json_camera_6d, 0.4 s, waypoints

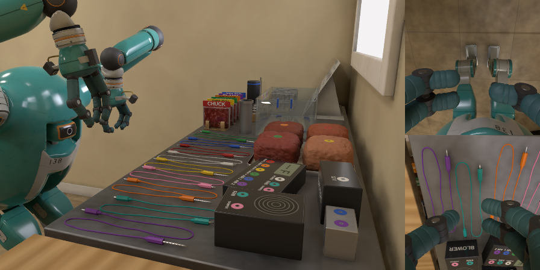R -226 -39 704, 23 94 25, 27 -31 91, 22, tips 0 -22 145, 12 17 146, -12 17 146. L -288 -14 1115, -3 94 33, -39 30 -87, 26, tips 0 24 129, 12 -19 130, -12 -19 130. Base. Camera 346, -1 -97 -26
{"right": {"position": [-0.226, -0.039, 0.704], "rotation": [-0.936, 0.140, 0.322, 0.268, -0.310, 0.912], "gripper": 0.022, "thumb": [0.000, -0.022, 0.145], "index": [0.012, 0.017, 0.146], "middle": [-0.012, 0.017, 0.146]}, "left": {"position": [-0.288, -0.014, 1.115], "rotation": [0.920, 0.161, -0.357, -0.390, 0.295, -0.872], "gripper": 0.026, "thumb": [0.000, 0.024, 0.129], "index": [0.012, -0.019, 0.130], "middle": [-0.012, -0.019, 0.130]}, "base": [0.000, 0.000, 0.000]}

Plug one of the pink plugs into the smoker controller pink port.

{"right": {"position": [-0.226, -0.039, 0.704], "rotation": [-0.936, 0.139, 0.323, 0.268, -0.310, 0.912], "gripper": 0.022, "thumb": [0.000, -0.020, 0.146], "index": [0.012, 0.019, 0.147], "middle": [-0.012, 0.019, 0.147]}, "left": {"position": [-0.288, -0.014, 1.115], "rotation": [0.920, 0.161, -0.357, -0.390, 0.295, -0.872], "gripper": 0.016, "thumb": [0.000, 0.020, 0.130], "index": [0.012, -0.019, 0.130], "middle": [-0.012, -0.019, 0.130]}, "base": [0.028, -0.015, -0.006]}
